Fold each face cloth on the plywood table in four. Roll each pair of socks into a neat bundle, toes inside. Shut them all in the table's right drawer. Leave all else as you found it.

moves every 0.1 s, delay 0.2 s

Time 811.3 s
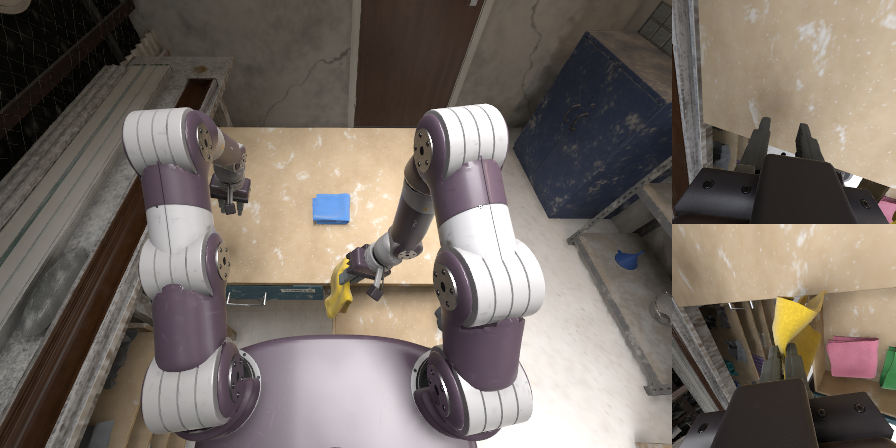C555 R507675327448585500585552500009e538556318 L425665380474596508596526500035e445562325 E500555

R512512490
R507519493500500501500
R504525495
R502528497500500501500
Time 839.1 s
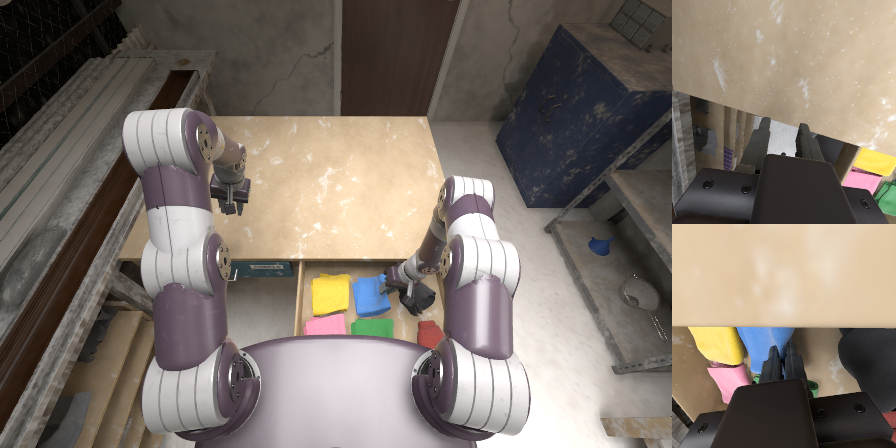C555 R540729341461592500592539501010e562606337 L425665380474596508596526500035e445562325 E500555

R501505499
hold
R500499499500500499500
hold
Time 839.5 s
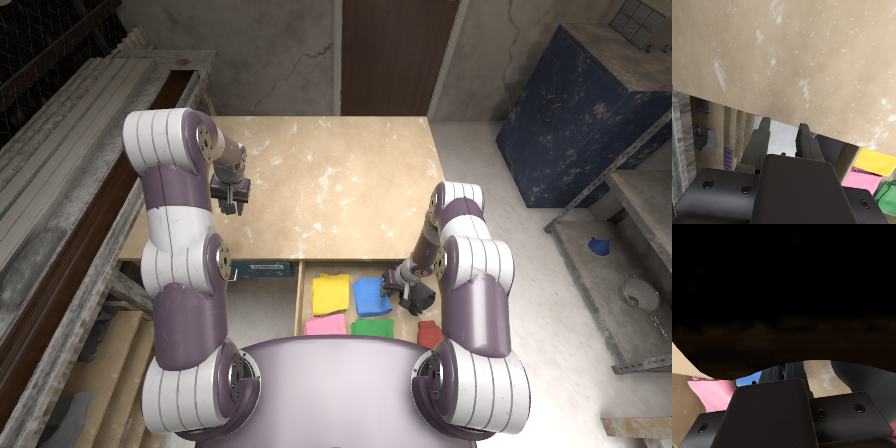C555 R541734341468595500595532501010e559610337 L425665380474596508596526500035e445562325 E500555

hold
R503500499500500498515
R505501499500500496500
R503500499
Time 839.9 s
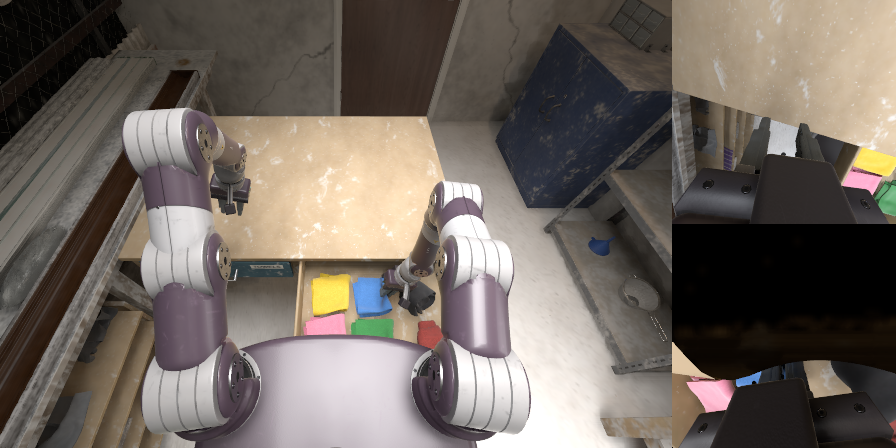C555 R541734341469595500595531501010e559609337 L425665380474596508596526500035e445562325 E500555

R501499499501500499497
hold
hold
hold
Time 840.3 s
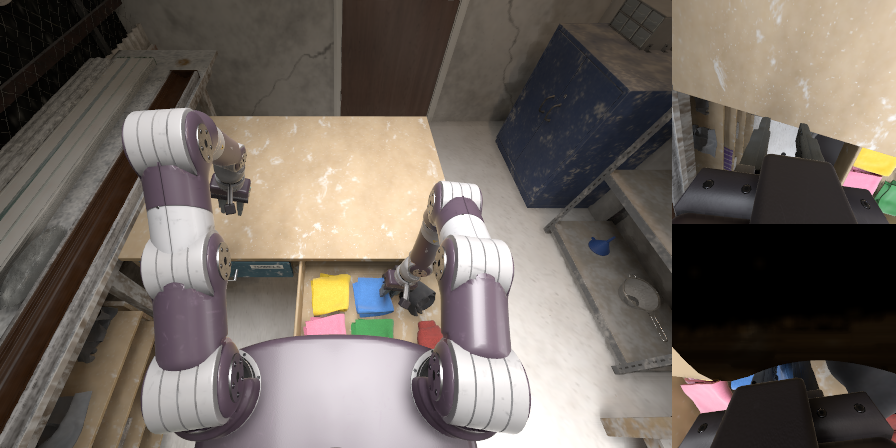C555 R543734341472596500596528501022e558609337 L425665380474596508596526500035e445562325 E500555

hold
R502499499500500498513
R504499499500500496500
R503499499500500497500
hold
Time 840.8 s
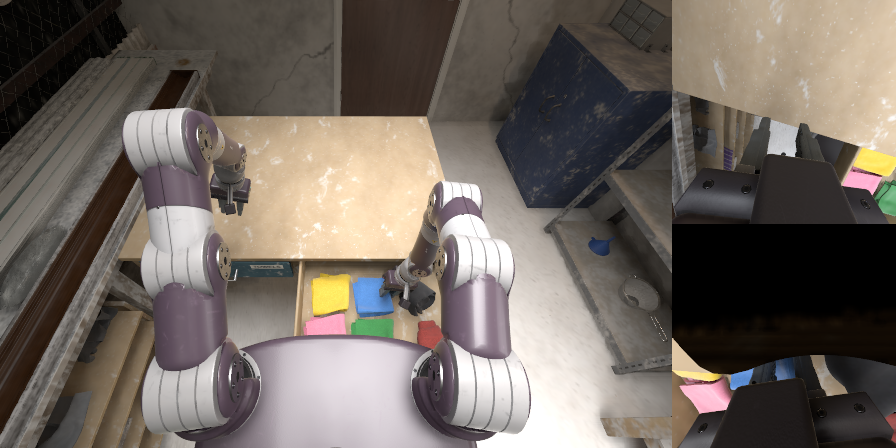C555 R543734341473596500596527501035e558609337 L425665380474596508596526500035e445562325 E500555

hold
hold
hold
R501493499e502494504 Le501501501
R503486498
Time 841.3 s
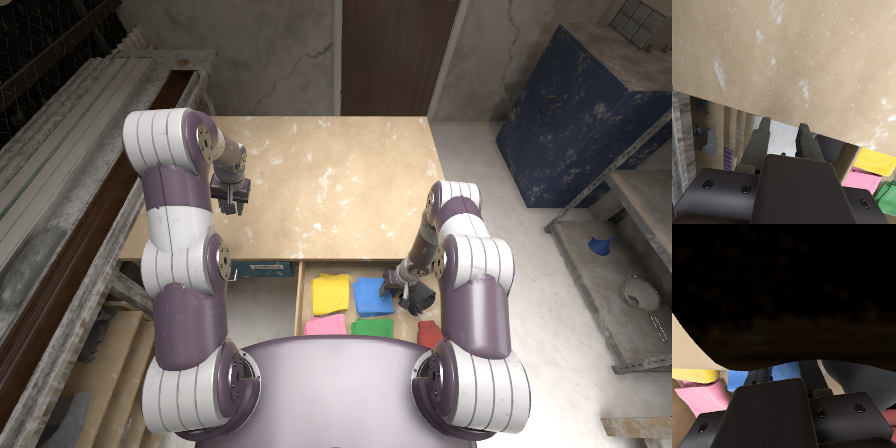C555 R544734341476597500597524501035e557608337 L425665380474596508596526500035e445562325 E500555

R503478498
R502472498
R501470496
R500469495
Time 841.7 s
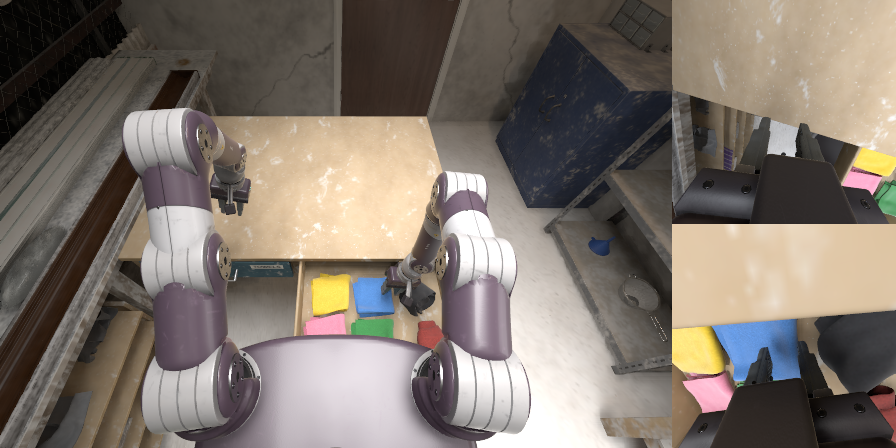C555 R545727341476597500597524501035e558603337 L425665380474596508596526500035e445562325 E500555

R500470494
R500471493
R499473490
R499474487
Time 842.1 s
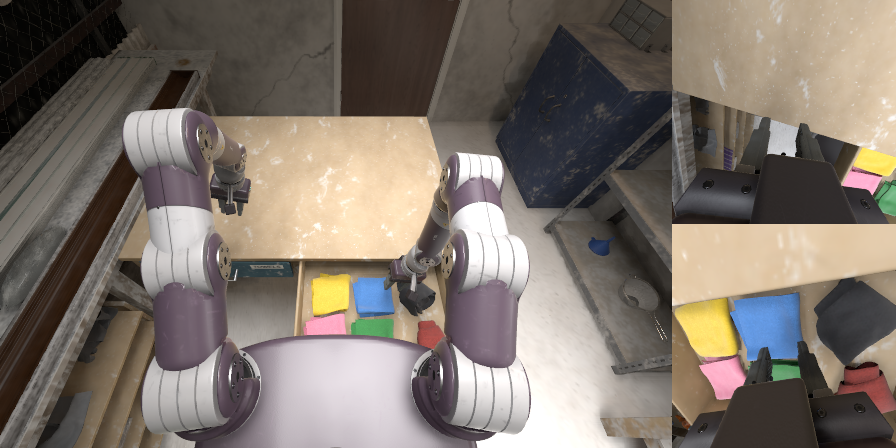C555 R545714340476597500597524501035e558590335 L425665380474596508596526500035e445562325 E500555

R499474483
R500474480
R500475478
R499477477
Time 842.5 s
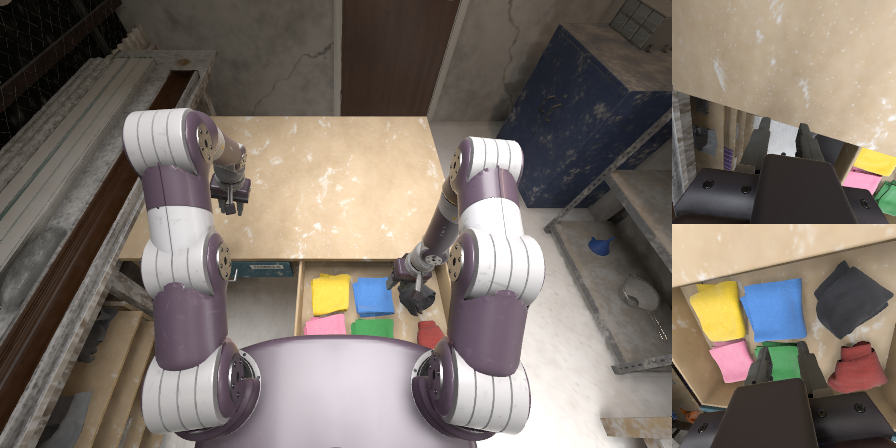C555 R545703335476597500597524501035e558578331 L425665380474596508596526500035e445562325 E500555

R499483479
R499488483
R500494490
R500498496
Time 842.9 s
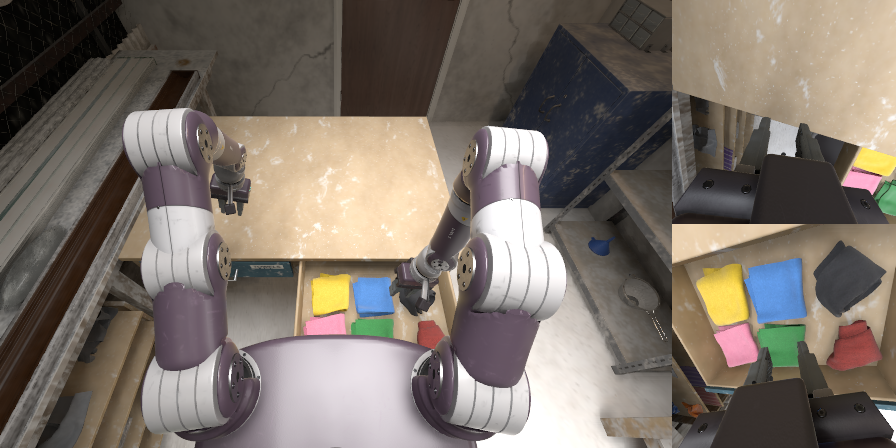C555 R545694327476597500597524501035e559568324 L425665380474596508596526500035e445562325 E500555

hold
hold
hold
B494497500
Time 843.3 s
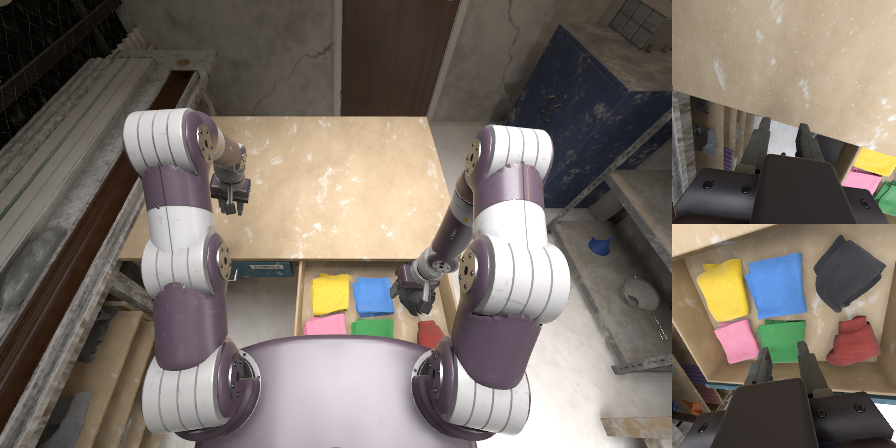C555 R545693325476597500597524501035e559567323 L425665380474596508596526500035e445562325 E500555

B485490500
B474483500
B464478500
B457473500
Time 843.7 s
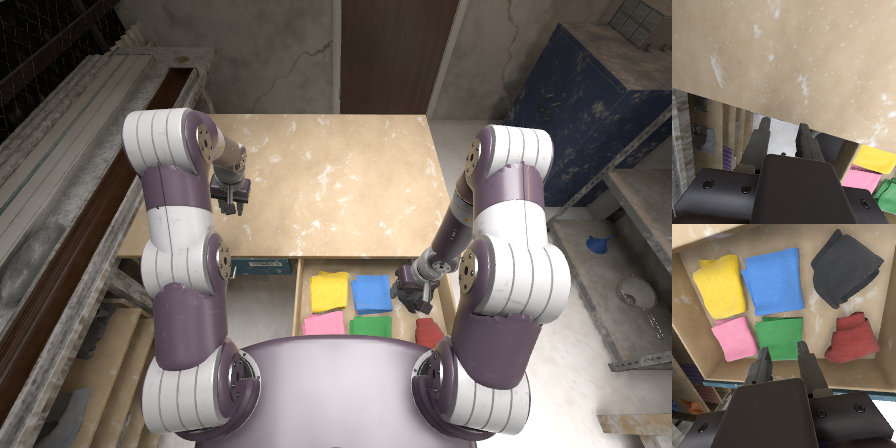C555 R546693324476597499597524501035e559567322 L425666379474596508597526500035e446562324 E500555

L501499498 B451469501
B447467501
B447467500
B448467500
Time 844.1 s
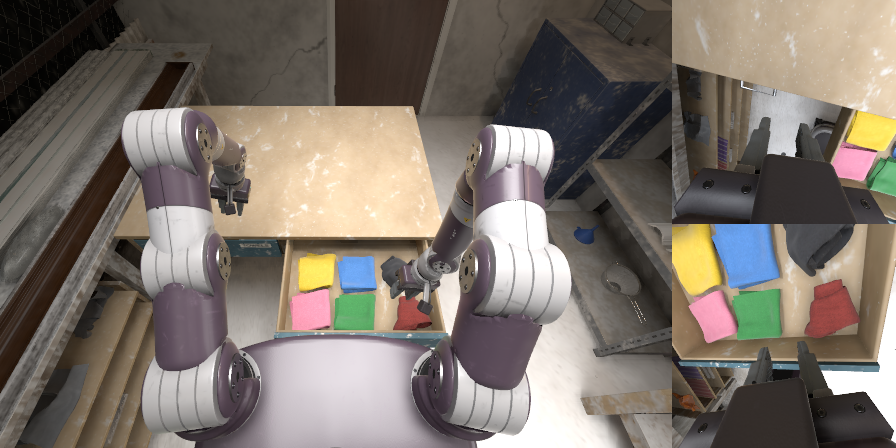C555 R545693325476597500597524501035e557567325 L425665380474596508596526500035e444561328 E500555

B451469500
B458473500
B466479500
B476485501
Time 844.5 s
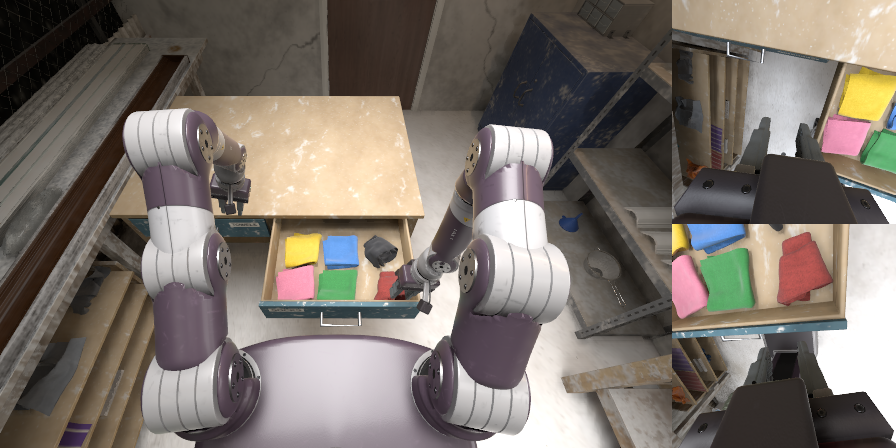C555 R545693326475597500597525501035e557567326 L424665380474596508596527500035e443562328 E500555

B486491500
hold
hold
hold
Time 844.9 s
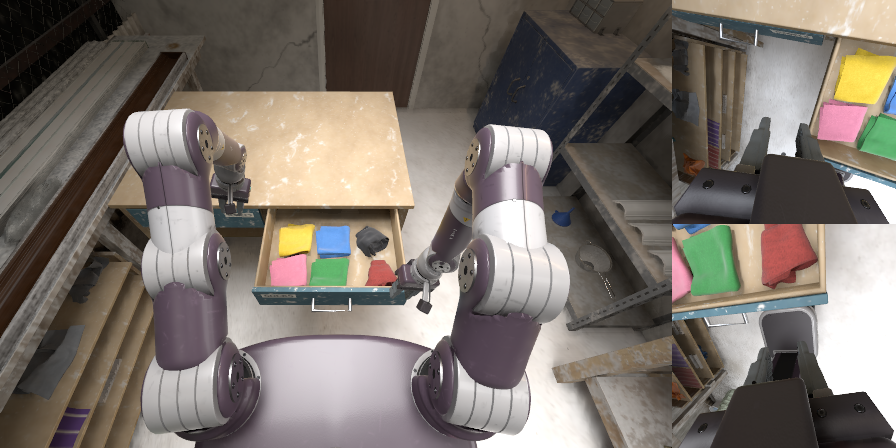C555 R545693326475597500597525501035e558567325 L424665381474596508596527500035e444562327 E500555

hold
hold
L507498491502497500500
L513499486504493500500
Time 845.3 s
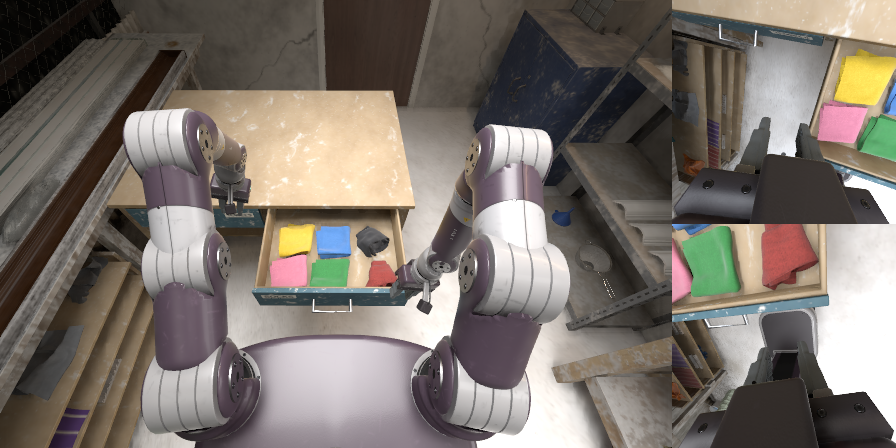C555 R545693325476597500597524501035e559567323 L425666380474596508596526500035e445562325 E500555

L519500480506490500500
L524501475507487500500
L526501473508485499500
L526501473508485499500
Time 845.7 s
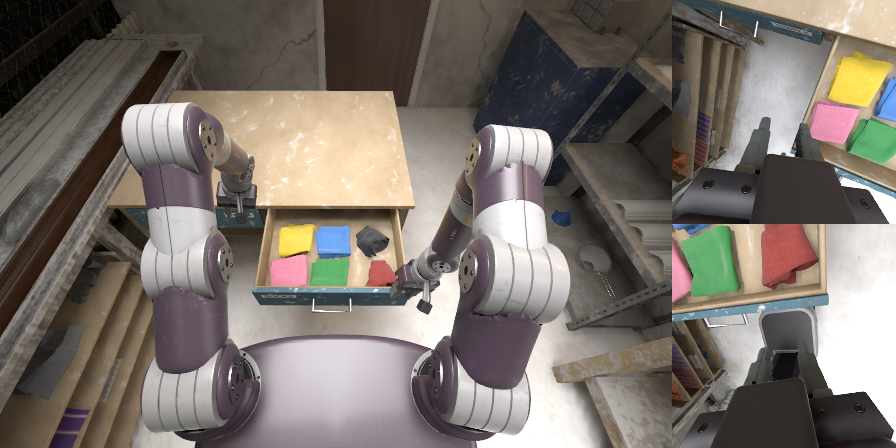C555 R545693325476597500597524501035e559567323 L431666373473596512596526513035e448558322 E500555

L526502475508486500500
L525504477508486499500
L526505479508485496500
L526506480508486494500
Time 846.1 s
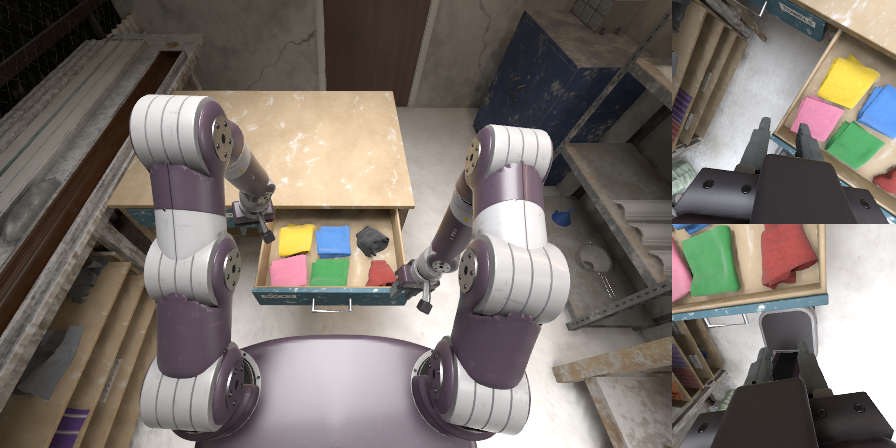C555 R545693325476597500597524501035e559567323 L443667363471594518591521536035e456553318 E500555

L527507481509487493500
L527509482509487493500
L527512483509486492500
L526513484509487492500e518507503
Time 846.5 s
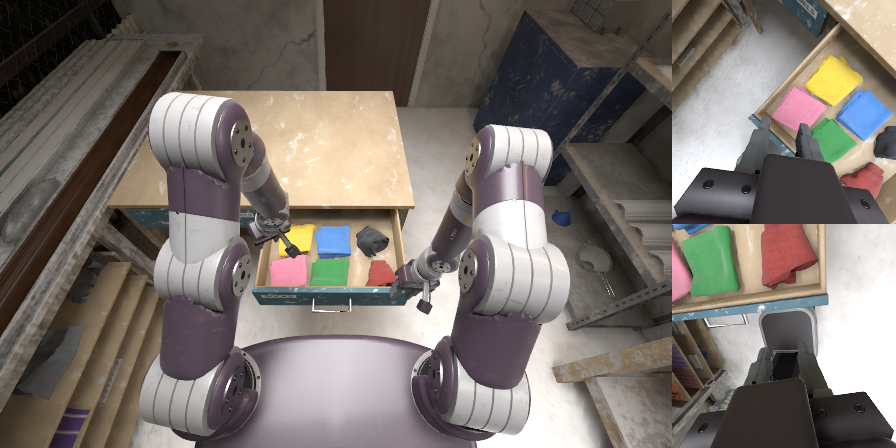C555 R545693325476597500597524501035e559567323 L455670354475594524583508556035e463551316 E500555

L525514485508487492500e520509504
L525514485508487492500e522511504
L524515484509487492500e525514503
L523515485509487492500e526515503
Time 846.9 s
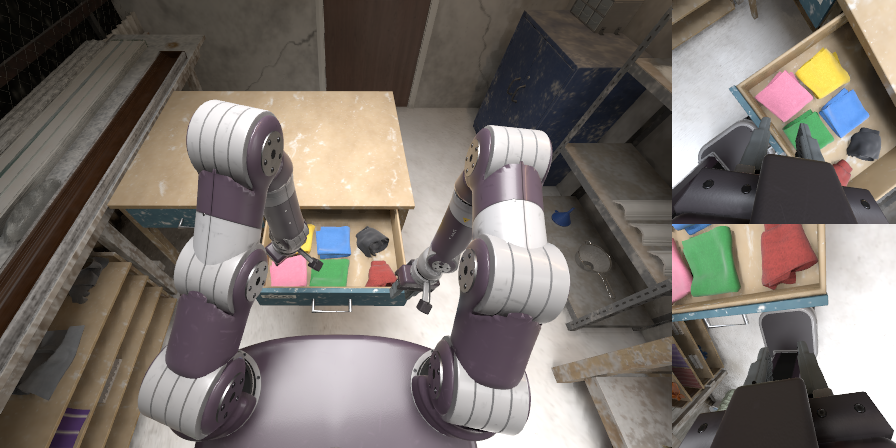C555 R545693325476597500597524501035e558567323 L466676347480593530570492571035e471554316 E500555

L522515484508487491500e506521466
L521516483506487490500e525517502
L523520478508486487500e498525454
L523520479506487487500e529524500
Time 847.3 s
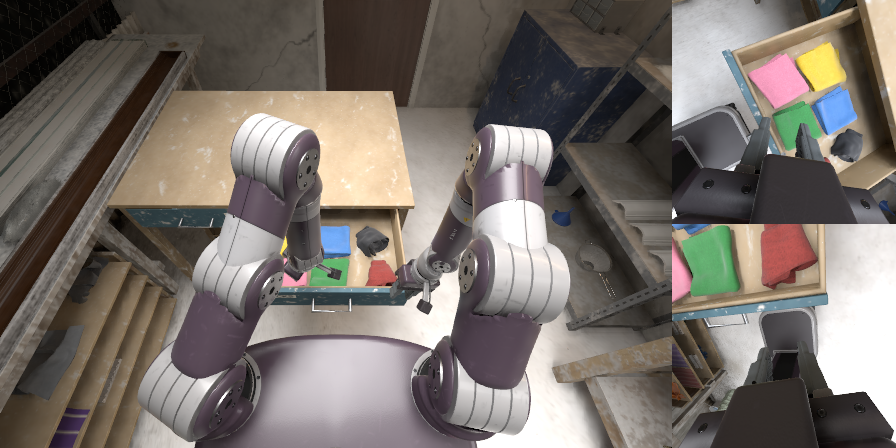C555 R545693325476597500597524501035e558567323 L475682342482592535554479581035e482559317 E500555

L523523476507486485500e499526457
L522523477505487486500e530530497
L520526476507487485500e501529462
L518526479505487486500
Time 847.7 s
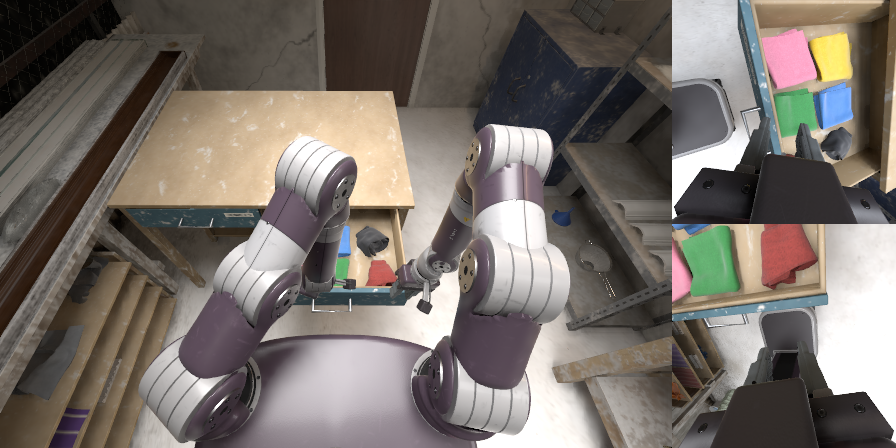C555 R545693325476597500597524501035e558567323 L484691335487591538533467589035e493568316 E500555

L517532480506485485500e503535466
L513532484505488487500e500534469
L506531486505494488500e496536479
L503534488504497492500
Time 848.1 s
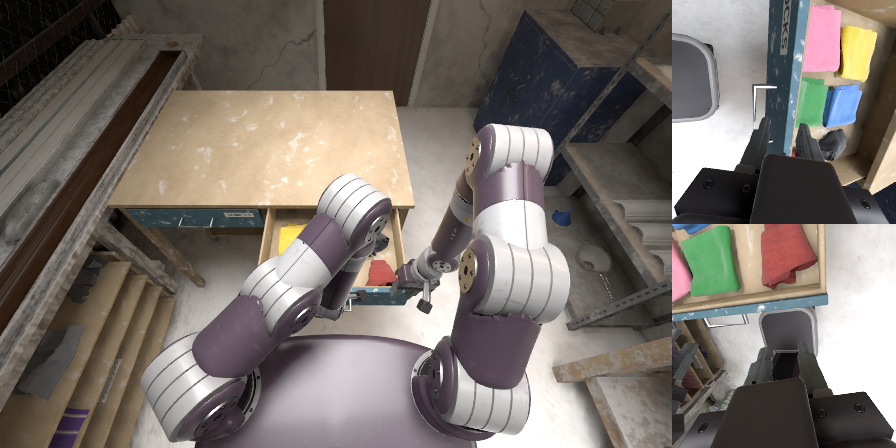C555 R545693325476597500597524501035e558567323 L493704327493591542508459591035e506582313 E500555

L501532493e511540498
L501524496e506528500
L501514497e476505479
L500504498500500499500e475494480
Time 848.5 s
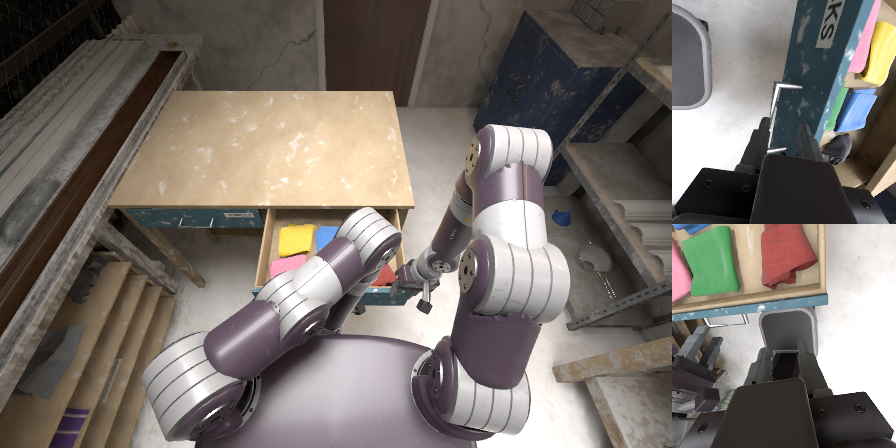C555 R545693325476597500597524501035e558567323 L494718323498589546500454589035e513601312 E500555

Le474491480
Le475491480
Le476492480
Le476493480
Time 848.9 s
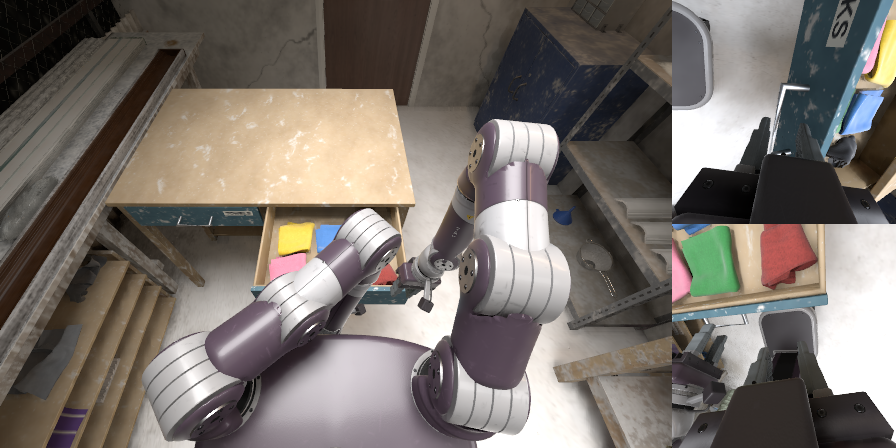C555 R545690325476597500597524501035e558565322 L494717323499589545499455589035e513601312 E500555

Le476493480
hold
hold
L499503499
L499507500
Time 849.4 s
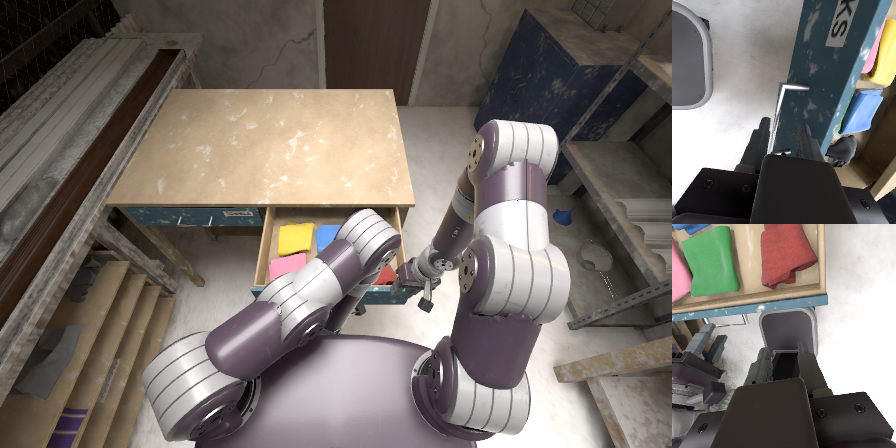C555 R545690325475597500597525501035e558565323 L494718323499589546499454589035e513601312 E500555

L499511501
L499513501
L499515501
L499514502
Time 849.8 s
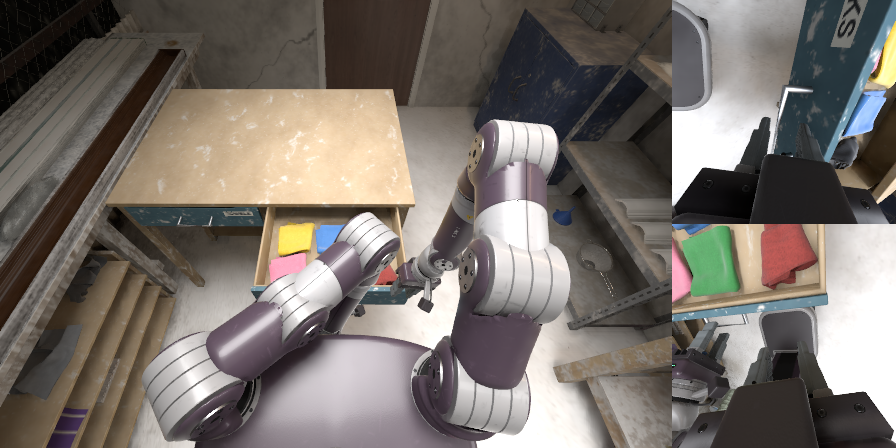C555 R545690325475597500597525501035e558565323 L494721323499589546499454589035e513605312 E500555

L499512501
L499508500
hold
L499500499
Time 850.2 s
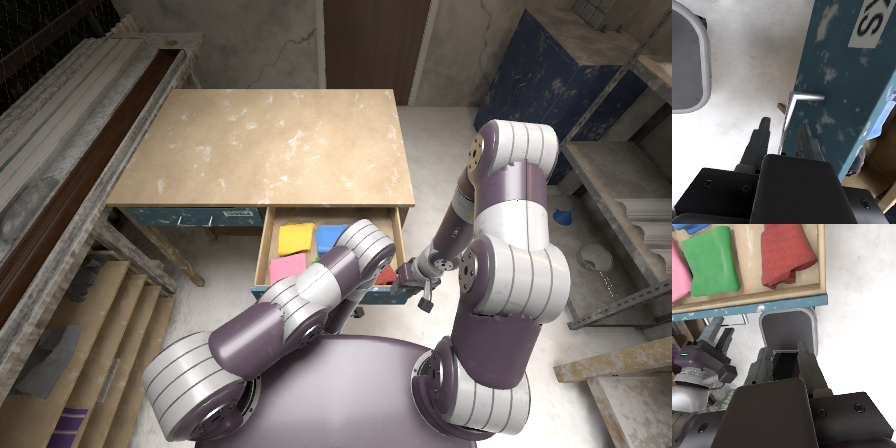C555 R545690325475597500597525501035e558565323 L494727324499589546499454589035e512611313 E500555

hold
hold
L499500500500500500465
hold
L500499499
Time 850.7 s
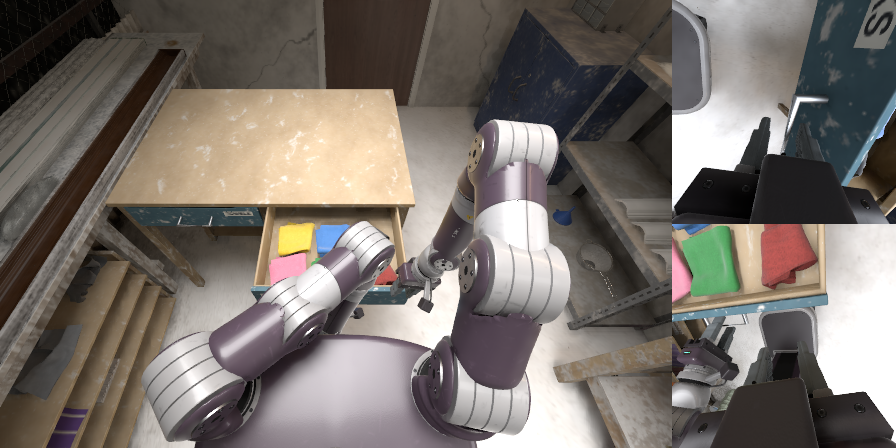C555 R545690325475597500597525501035e558565323 L494728324499589546499454589033e512612313 E500555

hold
hold
hold
hold
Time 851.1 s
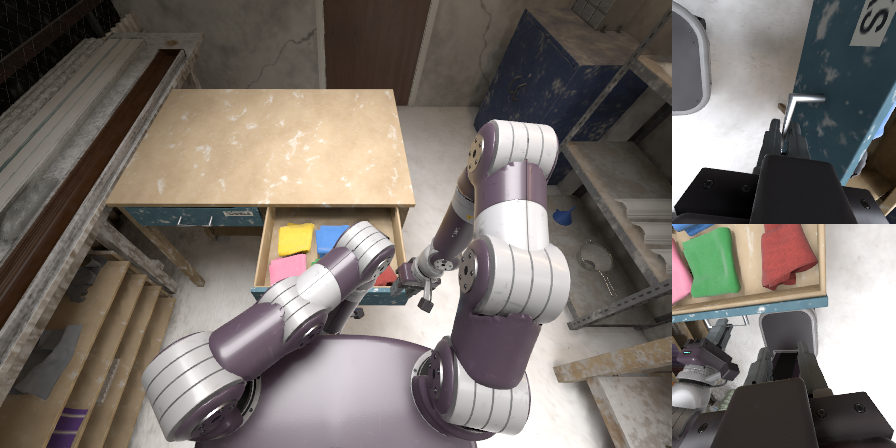C555 R545690325476597500597524501035e558565323 L494728324499589546500454589012e512612313 E500555

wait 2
L499500503501499499500
L499500508502499499500
L499500514504499500500
L499500518506499500500
L499500519506499500500
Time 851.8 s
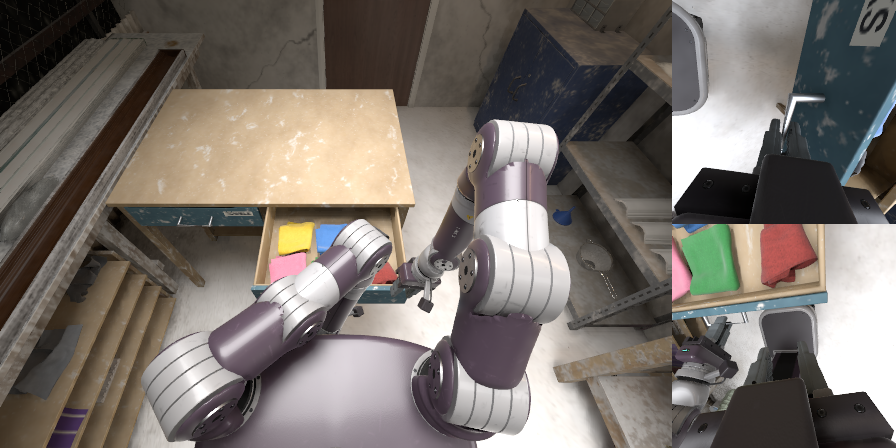C555 R545690326475597500597525501035e558565323 L494728327500588547501453588012e511612315 E500555

L499499519505499499500
L499499519505499499500
L499499519506499500500
L498499519505499500500
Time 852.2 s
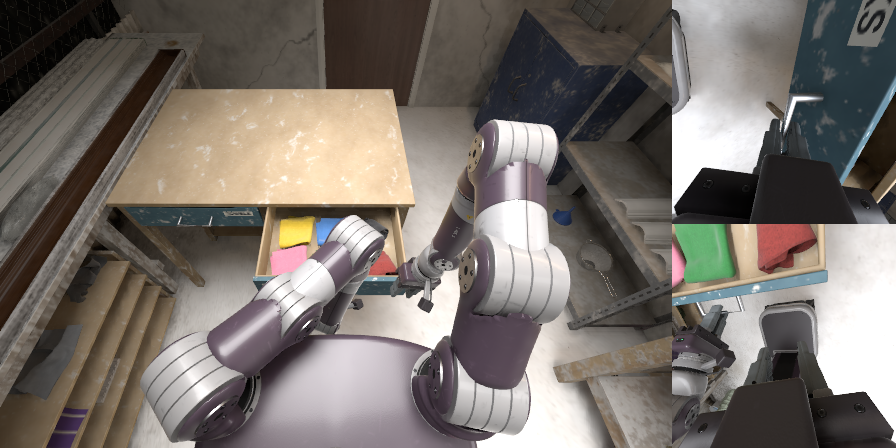C555 R545690325475597500597525501035e558565323 L494728335500584554501446584012e508613317 E500555

L498499518504499500500
L498499518503499500500
L498499518503499500500
L498499518503499500500
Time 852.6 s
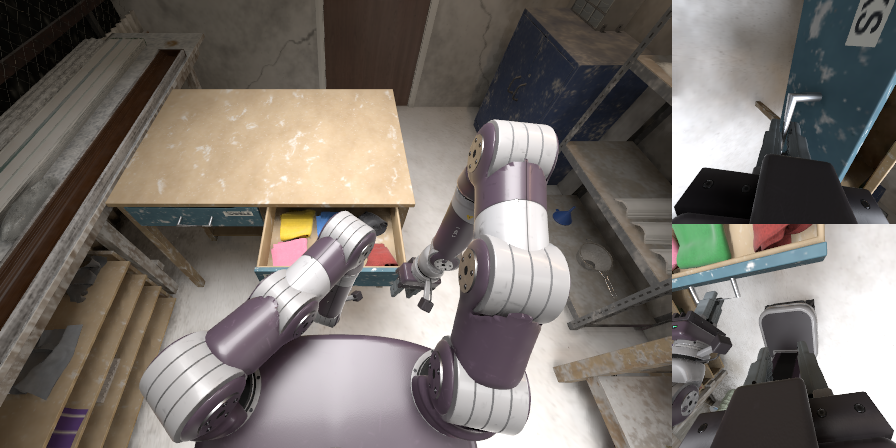C555 R545690325475597500597525501035e558565323 L494728344500581559501441581012e505614320 E500555

L498499518504499500500
L498499518
L498499517503499500500
L498499514503499499500
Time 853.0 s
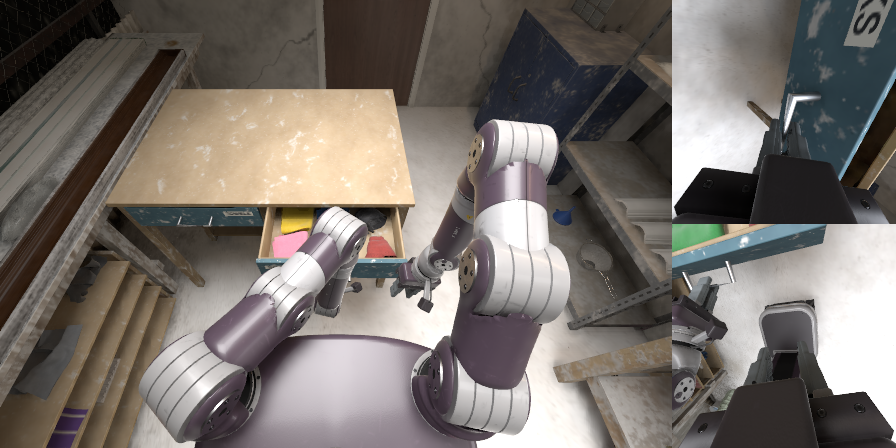C555 R545690325475597500597525501035e558565323 L494728352500578562501438578012e501614323 E500555

L498499510
L498499505501499500500
hold
hold
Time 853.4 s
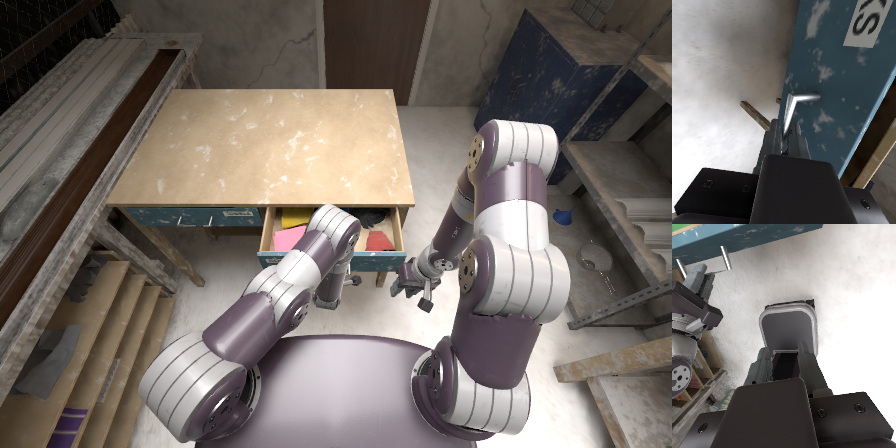C555 R545690325475597500597525501035e558565323 L494727357500577564501436577012e498614325 E500555

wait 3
L498499503501499500500
L498499508
L498499514502499500500
L498499517
L498500518502499500500
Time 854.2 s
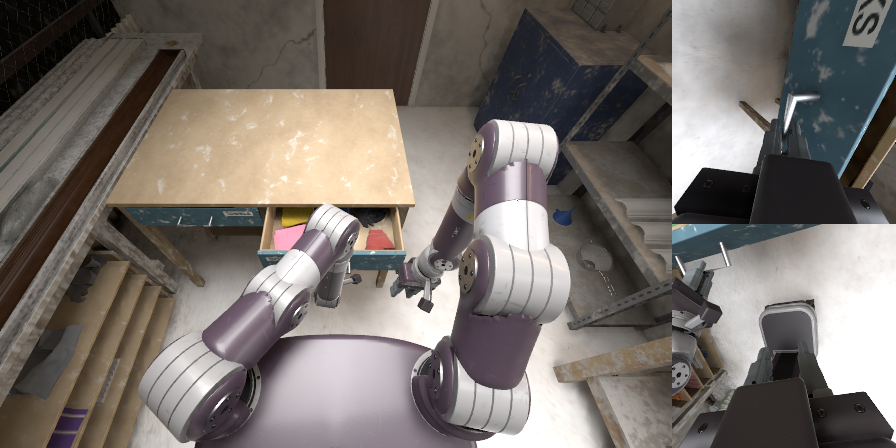C555 R545690325475597500597525501035e558565323 L494727359500577564501436577012e497614326 E500555

L498500518
L497500518502499499500
L497500518502499499500
L497500517502499500500
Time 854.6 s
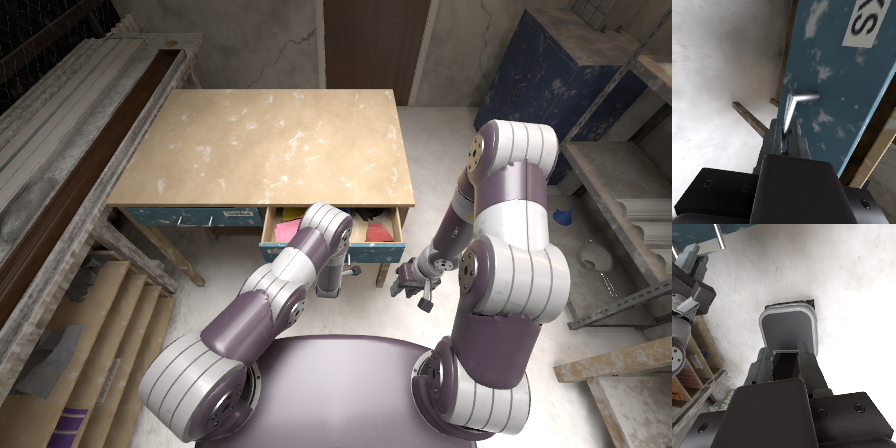C555 R545690325475597500597525501035e558565323 L495727367499575566501434575012e494615328 E500555

L497500517502499500500
L497500517
L497500518502499500500
L497500518
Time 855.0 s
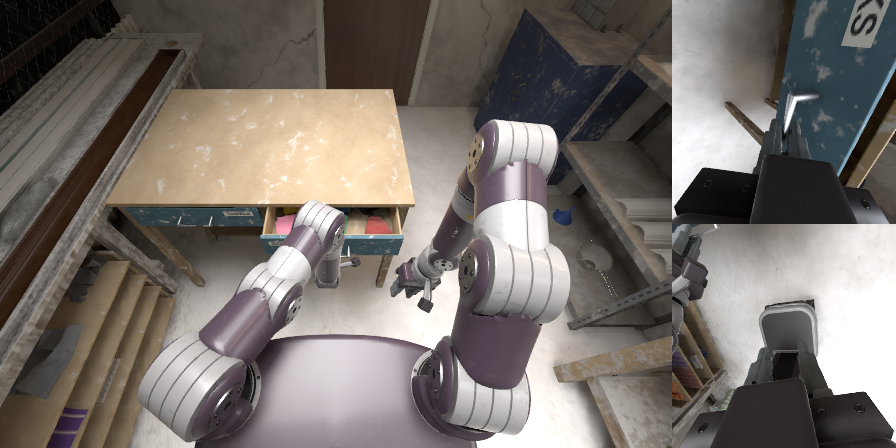C555 R545690325475597500597525501035e558565323 L495727375500573568501432573012e491616330 E500555

L497500517
L497500517501499500500
L497500517
L497500517501499499500
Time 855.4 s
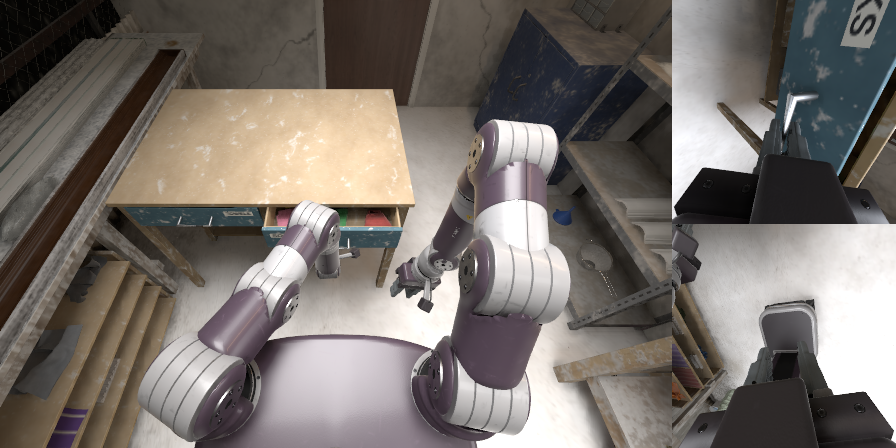C555 R545690325475597500597525501035e558565323 L495727384500572569501431572012e488618331 E500555

L497500517
L497500517
L497500517501499500500
L497500517
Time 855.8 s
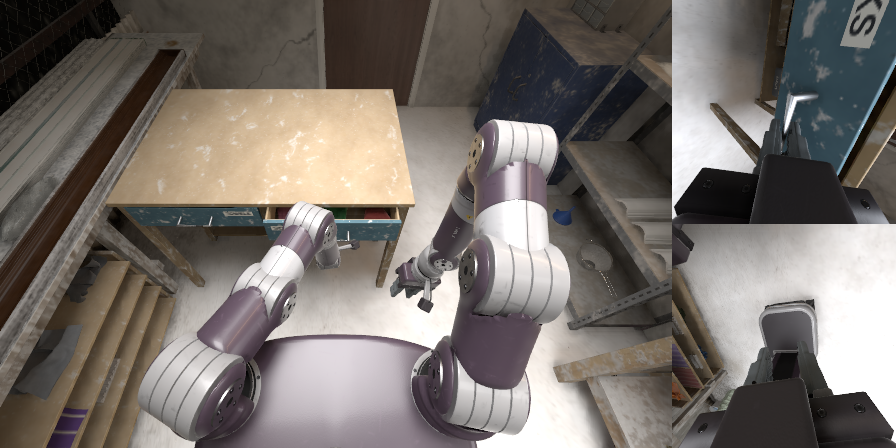C555 R545690325475597500597525501035e558565323 L495727392500571570501430571012e485620332 E500555

L496500517
L496500513501499499500
L496500508
L496500504
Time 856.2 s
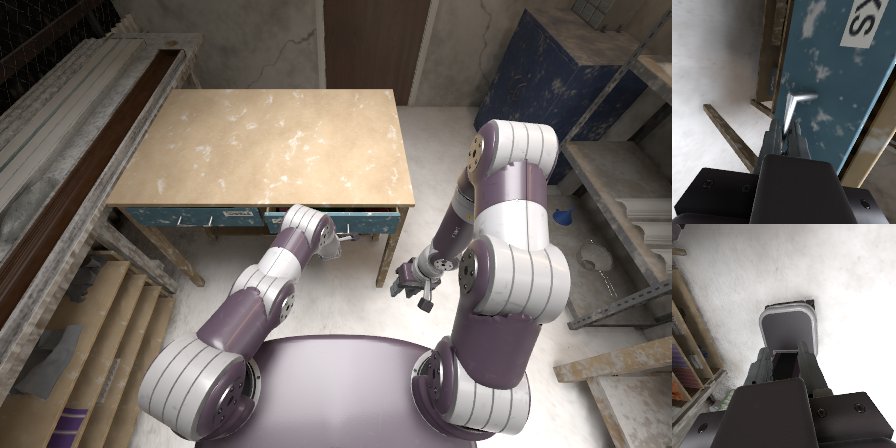C555 R545690325475597500597525501035e558565323 L495727400499571570501430571012e483623333 E500555

hold
hold
hold
L496500501
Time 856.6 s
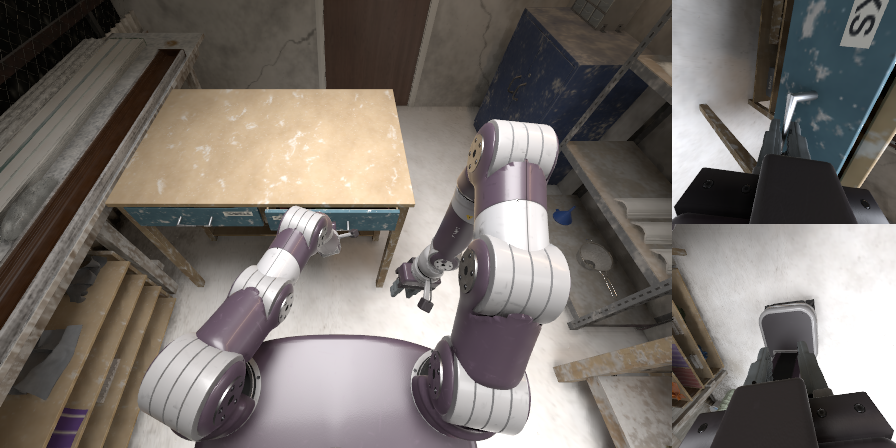C555 R544690325475597500597525501035e557565322 L495727403500570571501429570012e482624333 E500555

L496500503
L496500505
L496500507
L496500508
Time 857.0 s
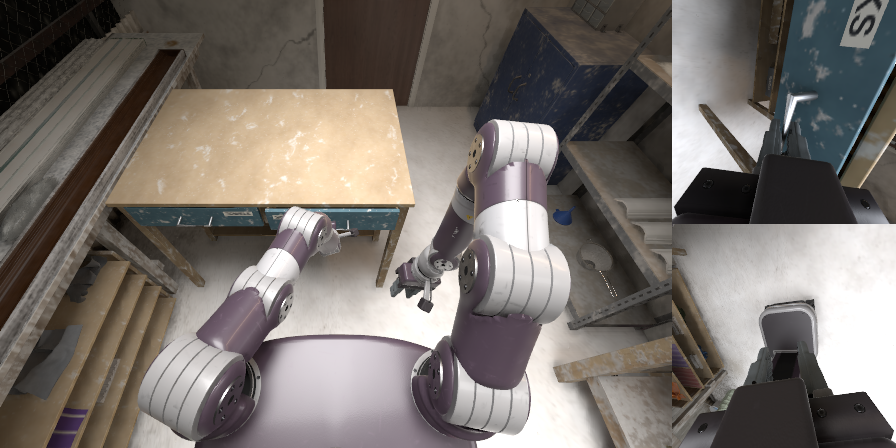C555 R544690325475597500597525501035e558565323 L495727404500570571501429570012e482625333 E500555

L496500508
L496500506
L496500504
hold
